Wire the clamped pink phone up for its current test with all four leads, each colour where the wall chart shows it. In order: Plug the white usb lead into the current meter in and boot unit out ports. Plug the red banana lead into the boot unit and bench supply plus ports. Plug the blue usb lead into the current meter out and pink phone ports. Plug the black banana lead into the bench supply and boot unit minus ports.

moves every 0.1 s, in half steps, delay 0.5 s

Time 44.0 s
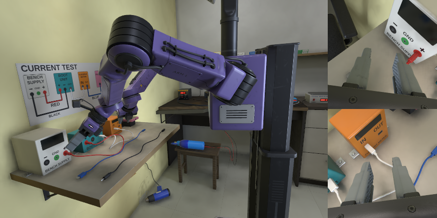C513 R444567489470568567592501540032e504486510 L409566407431567473463500593036e481488357

R542548544501554498500 L528548488498444501500
R526560526499540498500 L519560493500456500500
R513562511500526500500 L511564495500470500500
R507550502500518500500 L505552496500480500500
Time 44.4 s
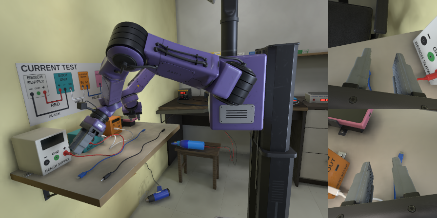C513 R456570505504569572600500494032e505488516 L415569402452568444424500565036e477489370

R504532501 L504534499
hold
hold
R500500500
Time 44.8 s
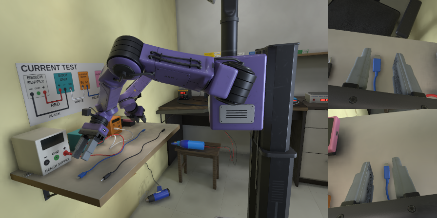C513 R461578511524569568595499468032e503495518 L419577400470567432409500541036e475496377

hold
R500500500500500500489 L500500500500500500489
R501508502 L499506498
R502516506500498500500 L498516494500498500500
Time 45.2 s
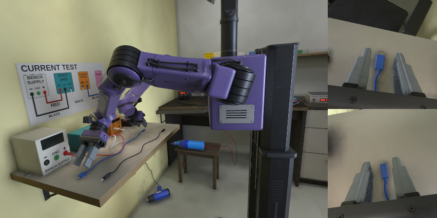C513 R462582511527569568593499464032e502498518 L419582400473567431407500537036e474499379

R502526508 L498526492
R500532506 L496532495
R501530502 L497530497
R500524500 L500526500
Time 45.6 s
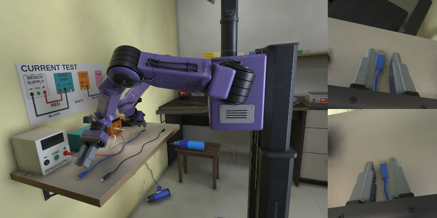C513 R462582511526569568593500464021e502498518 L419582400473567431407500537025e474499379

R502514499
L500508500
hold
R500502500
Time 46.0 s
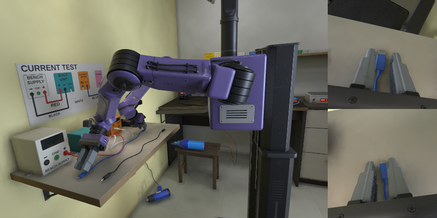C513 R462587512526569568594499465021e501501518 L419586399473567431407500536025e473503379

hold
R500500500500500500479 L502500499502500499475
hold
hold
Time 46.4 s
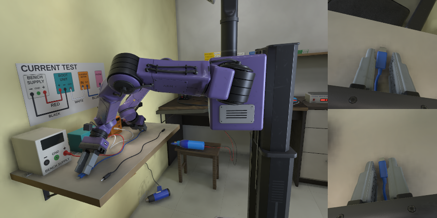C513 R462588512526569568594499465021e501502518 L419588399473567431407500536025e473504380

hold
hold
hold
R499474504501488502500 L502474514498510501500
R498450509501478502500 L503450532498522501500
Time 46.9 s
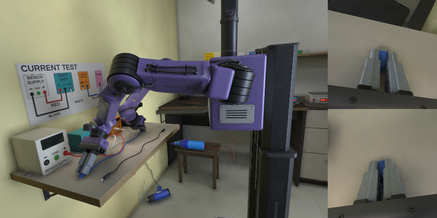C513 R462588512526569568594499465011e501502518 L419588399473568431407500536014e473504379

R499428517500460500500 L508426562500540500500
R503426524500450500500 L515420589500554500500
R507436531502438499500 L521428617500566500500
R508448535502430499500 L523440637500574500500
R509458537502426499500 L527450650500580500500e516456533
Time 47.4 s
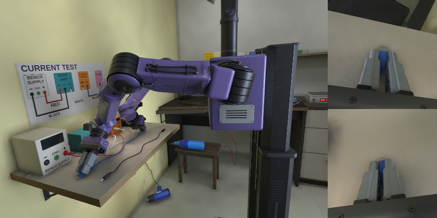C513 R462586513522569569595500469011e502499519 L419586400470567432408500540015e473502379

R508462535500424500500 L529456658500580500500
R507466531500428500500 L534460661500578500500
R506472529500430500500 L535466665500574500500
R500480529500436500500 L538478666500570500500
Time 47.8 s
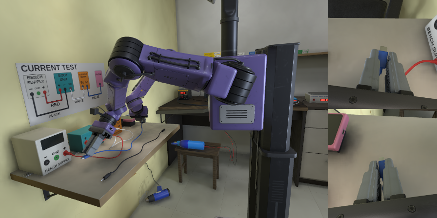C513 R462575517500569573600500500011e509487526 L421574417450567446426500568015e476492381

R496490530500438500500 L536490669500566500500
R491500534500442500500 L539506670502562499500
R488508537500444500500e570504563 L539516670501560498500
R485514535500446500500 L538524668502558499500
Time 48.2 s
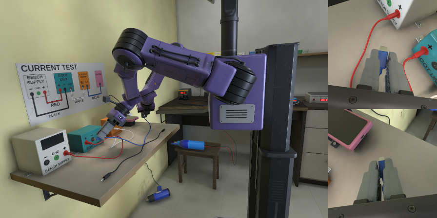C513 R463569523471569567592500540011e520479537 L426567442432567471462501592015e478487387

R485516534500448500500 L536526662502556499500
R484518532500452500500 L534528648502552499500
R484520530500458500500 L528528632502548499500
R476528526500466500500 L510534601502538499500
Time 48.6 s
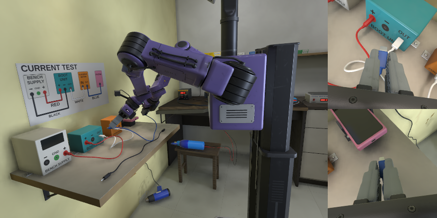C513 R462568528450569553573500568011e531478549 L432567469426568496496501600015e479490397

R471536521501474502500 L491540571502530499500
R470538517500482500500 L479542543502520499500
R474534512 L476538524502514499500
R483520507500494500500 L482526509
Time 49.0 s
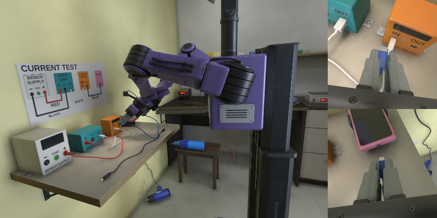C513 R460571533438569538552500586011e541481557 L438571494429568518525501597015e480498408

hold
hold
L498500499
hold
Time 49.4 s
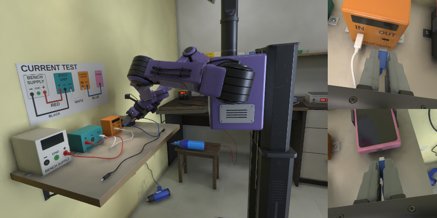C513 R455577536434569530541500591011e542486560 L436577504432568528539501592015e480505412

hold
R498500499500504500500 L498500501500498500500
R493498498500506500500 L498498501500496500500
R491498498 L494498502
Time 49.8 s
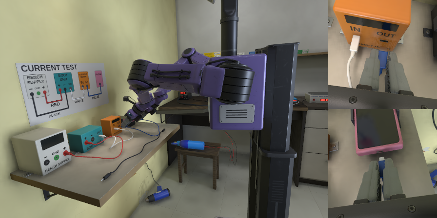C513 R454578537433569529540500592011e542487561 L435579504433568529540500592015e480507412

R490500501 L492498502
R491500505 L490500503
R489500505 L489500505
R487500506 L489500505
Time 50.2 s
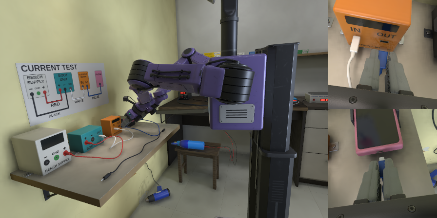C513 R454578537434569530541500591011e541487560 L435579504432568529539500592015e480507412

R485500506 L485500506
R483500507 L483500505
R478500511 L477500507
R475500514 L471502508501500502500
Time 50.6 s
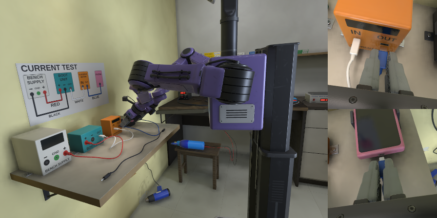C513 R452578537434569531542500591011e539487559 L433578505432568528538500592015e480508413

R471500515 L467502509
R473500514 L469502509
hold
hold
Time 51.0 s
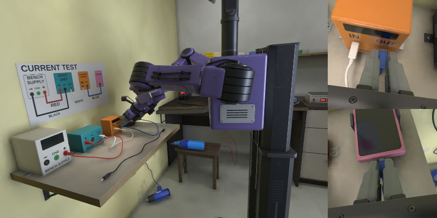C513 R451578538435569531542500591011e539487559 L432578506433568528538500592015e481509414

R480500510
R491500505 L490500503
R502500499 L500500500
R503500497 L502500499
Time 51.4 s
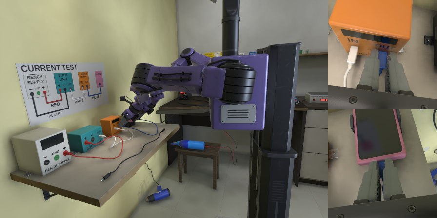C513 R450578538435570530542500591011e538487559 L431578506433569528539500592015e481510415

R505500496 L504500499
hold
hold
hold
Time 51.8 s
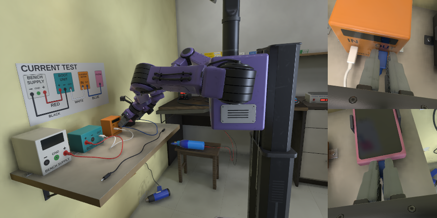C513 R450578538435570530542500591011e538487559 L431578506433569528539500592015e481510414

hold
hold
R503498497498500499510 L501500498500500500510
hold
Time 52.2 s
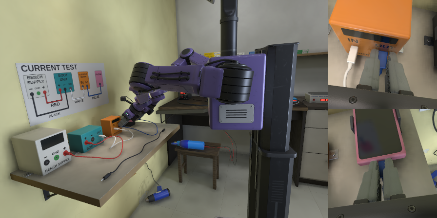C513 R450578538434568531542500591011e538487559 L431579506432568528538500592015e481509414

hold
R500500500500500500500
R506488498 L505486496
R515464494 L516460491
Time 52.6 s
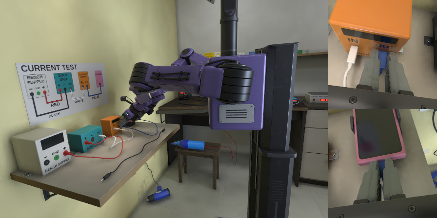C513 R450578538434569531542500591021e538487559 L431579506432567528538500592016e481509414

R529444485500508500511 L523442464500492500507
R542440473500522500500 L524440424500476500500e494428458
R552452462500538500500e483452461 L518454380499462498500e492424444
R554468457500550500500 L510470347499450498500
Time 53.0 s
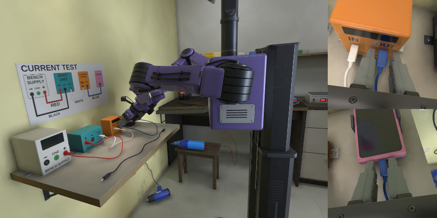C513 R450578538434569531542500591021e539487559 L431578506432567528538500592025e481509414

R554480455502556499500 L505480330501446498500
R556486455501556498500 L505486322499444498500
R559490452501558498500 L506488319499442498500
R561492451499558498500 L508492319499440498500
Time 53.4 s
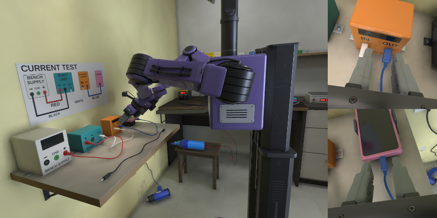C513 R456569535437569536550501587032e542482558 L435570497429567522530500595032e480499408

R561496451500562500500 L508496319499438498500
R561500451500564500500 L508502319499436498500
R562506449499570498500 L510506318499432496500
R564512446499574498500 L512510319499426496500e508482435
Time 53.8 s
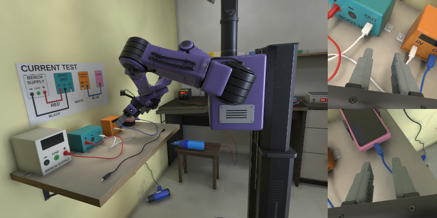C513 R465566528451569553574500568032e533475548 L436567470427568502501499600032e478489395

R564514442499580498500 L515512323499422498500
R563518438499582498500 L518516326498418499500
R559518437499580498500 L521518336498420499500
R554522441499574498500 L520520346498426499500
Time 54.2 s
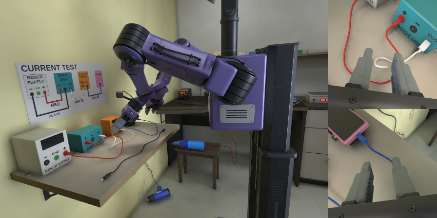C513 R474566520472569567592500539032e524475538 L437566441431569478468499595032e479484382

R544534452499562498500 L518532374499436498500
R532552466500548500500 L515550408499448498500
R519562480500536500500 L511562445499460498500
R510562491500526500500 L507564473498472499500
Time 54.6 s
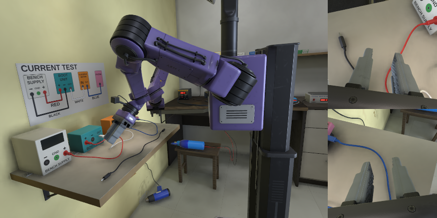C513 R484568511503569572600500496032e515480530 L440569413447570451432499573032e480483372

R506548498 L504550491500482500500
R504530499500508500500 L503530497500490500500
hold
hold
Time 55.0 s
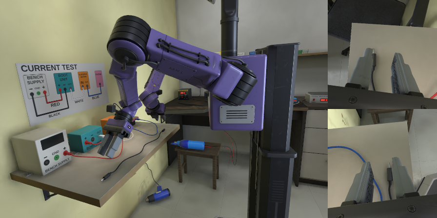C513 R490575504525569568594500466032e509488527 L442575396465570438412500548032e479487365

R500500500
hold
hold
hold
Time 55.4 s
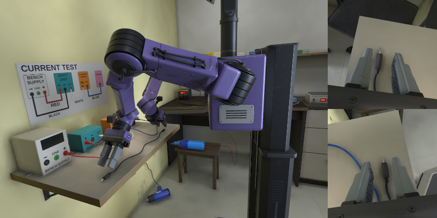C513 R491581504530569566591500460032e506493527 L443582395471570435409500541032e477492367

R503508503500498500489 L499510496500500500489
R505518509500494500500 L498520492
R505530509 L497530490
R504534507500494500500e493516498 L498532492
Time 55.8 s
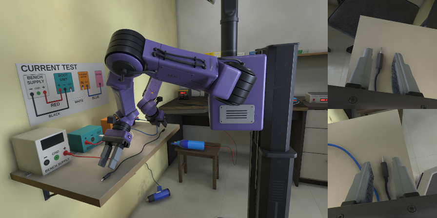C513 R491581504530569566591500459032e506494527 L443582395471570435409500541032e477492367

R501532504e492514494 L499528496
R501524502 L499522498
R500516500 L502514499
hold
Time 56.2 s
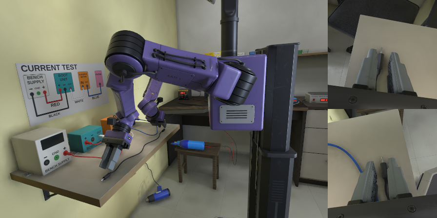C513 R491584505528569567592500461021e506495528 L442584394471570435409500541021e476494367

hold
hold
R500500500500500500479 L500500500500500500479
hold
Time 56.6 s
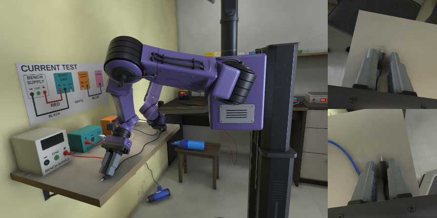C513 R492588505527569567593499463021e505497527 L442588394471570435409500541021e476496367

hold
hold
hold
hold
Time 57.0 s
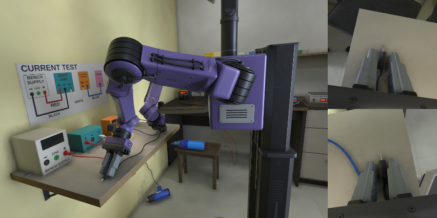C513 R492588505527569567593500463011e505497527 L442588394471570435409500541011e475496367

R490476495500490500500 L492474502500510500500
R477450486500480500500 L482448503500522500500
R454428472500464500500 L466428506500538500500
R438422460500454500500 L456426505500550500500
R417430445501444502500 L443436506498558501500
R400442435501438502500 L433448507498562501500
R392450427501434502500 L429456508500566500500
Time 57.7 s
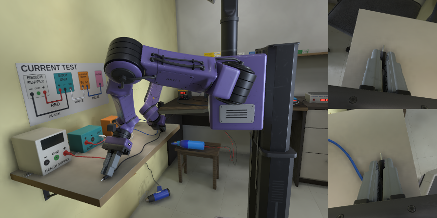C513 R491587505526569568594499465010e505495526 L442587394470570435410500543010e476494366

R387456424500432500500 L428460510500566500500
R387460420500432500500 L429464512501568502500
R385466419501432502500 L429470512501568502500
R385478419501432502500 L429480512501568502500
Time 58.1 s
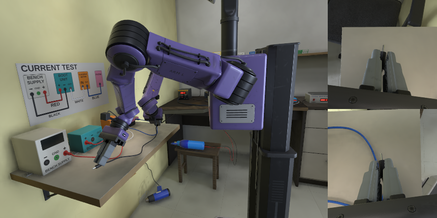C513 R481575498508569572599500489010e506486517 L435576395454570446424501566010e481486359

R382488415499432502500 L427488513501568502500
R383504413498432501500 L429502512500568500500
R383514413499432502500 L429510512500568500500
R386522414499434502500 L432516511502566499500
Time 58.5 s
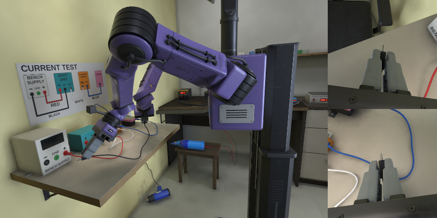C513 R463568486482569570597499526010e506483508 L423570396437570466453501588010e486485349

R391524417499436502500 L435520513502562499500
R399526423498442501500 L441522511502558499500
R410528434498448501500 L445522512502552499500
R425534457499460502500 L450530514502540501500
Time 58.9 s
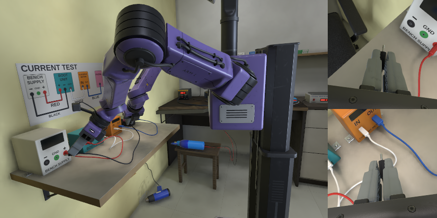C513 R444567473458569559581499559010e504486502 L411568399429570491489501599010e489489340

R438540480499470502500 L454536515502528501500
R456540498499482502500 L463540517501518502500
R469536507498488501500 L470534513500512500500
R481524507 L482522509
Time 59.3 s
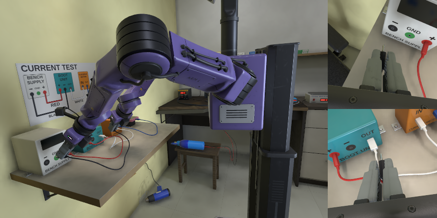C513 R427570459441569541557499582010e501494498 L401571400431570516523501597010e490494337

L493510504
hold
hold
hold
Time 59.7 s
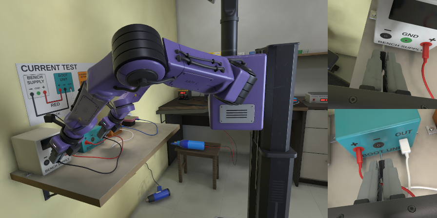C513 R417576455434569531542500591010e499501498 L394577403434570527539500592010e486497341

hold
R495502504502498499500 L494500502
R488504508 L489500505
R484504509 L485500506
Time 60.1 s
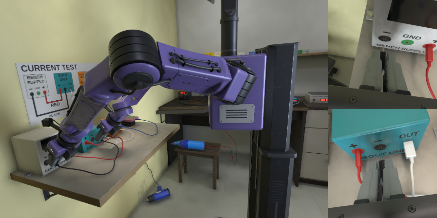C513 R416578456434569529541500591010e499502499 L392579404435570529541501591010e485498342

R484502509500498500500 L483500507
R485500506 L485500506
R487500506 L485500506
R486500508 L484498509
R482500511 L482500511
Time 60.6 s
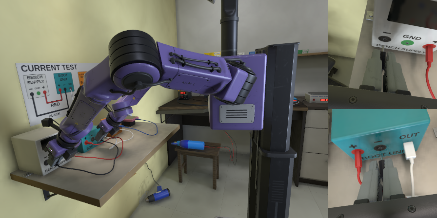C513 R415579457434569529540500592010e499503499 L392579404435570529541500591010e484498343

R479502514 L479500512
R474502518 L475500514e489498526
R474502518 L475500514
R472502518 L473502514
